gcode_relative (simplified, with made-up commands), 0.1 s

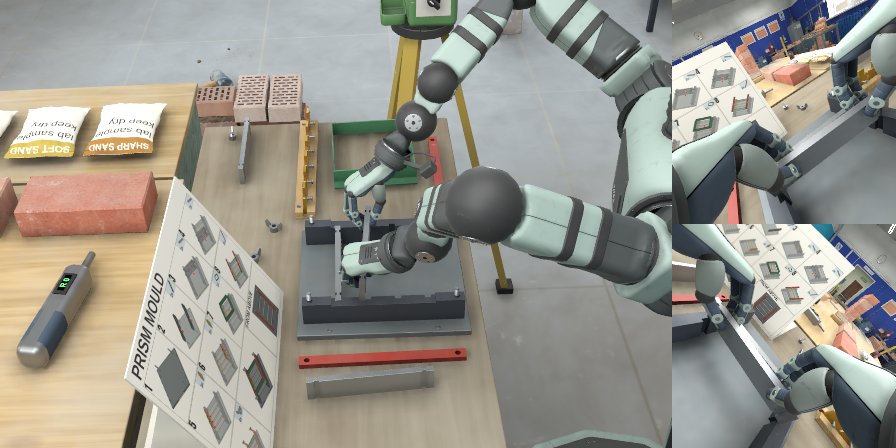R 536 -57 95, -4 15 -99, 91 40 2, 4, tips 13 30 104, 18 48 105, 4 45 105, -10 42 102. L 522 58 82, 14 -40 -91, -99 -12 -10, 4, tips 13 -28 104, 19 -45 105, 3 -45 105, -11 -43 102. Base. Camera 278 1127 1065, 20 -75 -63, -97 -22 -5

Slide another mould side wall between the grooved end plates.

T1 G91 G1 X1.6 Y-1.7 Z-0.9 A0.5 B0.3 C1.4 S0.0
T2 G91 G1 X-1.6 Y-1.8 Z0.4 A0.4 B0.4 C1.4 S0.0
